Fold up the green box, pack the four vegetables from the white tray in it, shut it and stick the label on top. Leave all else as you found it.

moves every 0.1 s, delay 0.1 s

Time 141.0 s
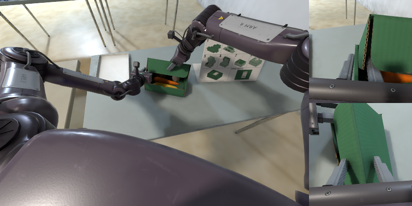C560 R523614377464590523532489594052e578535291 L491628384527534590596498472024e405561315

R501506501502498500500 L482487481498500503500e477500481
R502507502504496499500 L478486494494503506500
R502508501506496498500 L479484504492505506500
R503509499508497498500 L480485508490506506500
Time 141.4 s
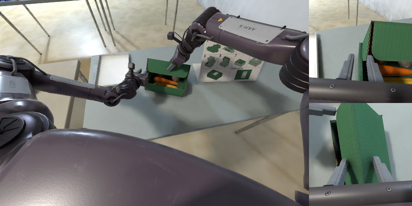C560 R522615378463590524528486595050e578536292 L484622377526536590596501472025e396561307

R503511497509497498500 L480484510489509508500
R502515493512498496500 L479483513489513510500
R501517490514500496500e518502493 L478483515488518511500
R500518489515501496500e515503494 L480485516488525512500
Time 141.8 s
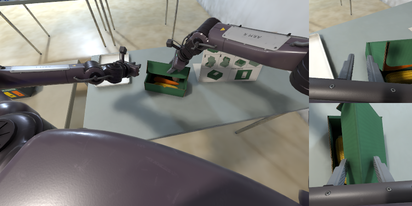C560 R523618377465588533524474594050e585537289 L477616381531550581592505461025e386553295

R501518490515501496500e514509495 L484488517490530512500
R501518491514500496500e510511497 L489491516491531512500
R501518492513500496506 L495497513491531513475
R501516493510500497500 L505509509491531516500
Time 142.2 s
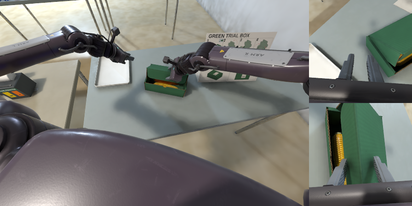C560 R522627372470579554521450584051e592539287 L468609390549570552564512424025e387549296

R501513493504500499511 L513519506492529518500
R501509492494500501500 L518526504494527519500e550488546
R501504492487501503504 L517525502495523517500e552487539
R500502491483501504500 L511517501497516513500e542492527
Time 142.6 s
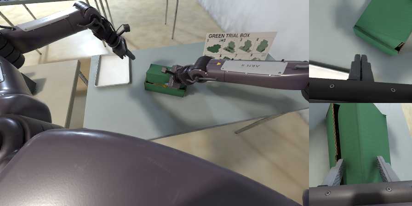C560 R521632369471575560520444580063e593542286 L471615393547585524527512404001e403545314

R499501490481500505503 L506509500499509508500
R498501489481500505500 L502503498499504503500
R497504488481500505500 L500500498
R497507487481500505500
